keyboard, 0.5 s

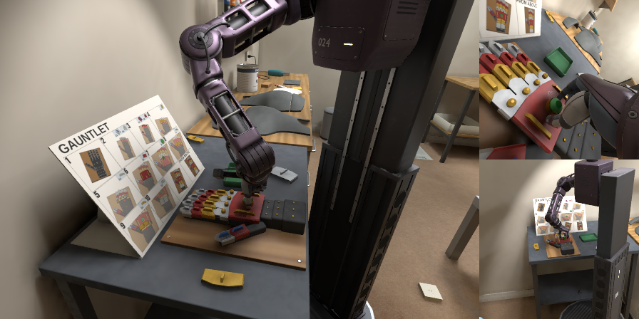R 31 413 551, 1 100 -1, 7 1 100, 22, tips 12 15 105, 12 63 105, 5 37 62, -8 34 55, -18 33 50. Base. Camera 478, 1 47 88, 100 -2 0

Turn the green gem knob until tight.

> q2
